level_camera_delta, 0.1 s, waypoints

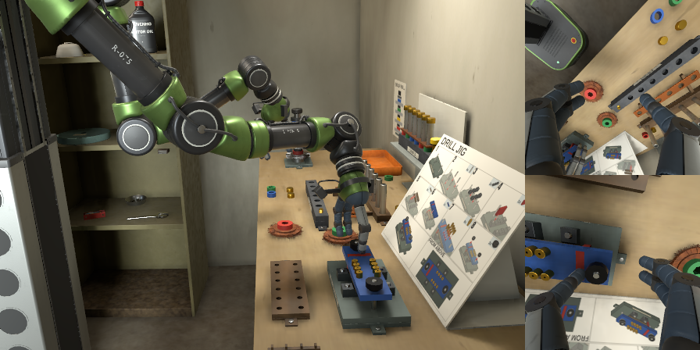R 181 450 988, 0 100 0, -24 0 97, 75, tips 0 -47 146, 12 45 146, -12 45 146. L 28 330 1337, 0 100 0, 75 0 66, 78, tips 0 48 146, 12 -47 147, -12 -47 147. Base. Camera 531, -1 29 96, 100 4 0

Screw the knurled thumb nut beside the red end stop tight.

R501499497500490500483t500505500i500490500m500490500 L500500500t500499500m500500500 B500500500
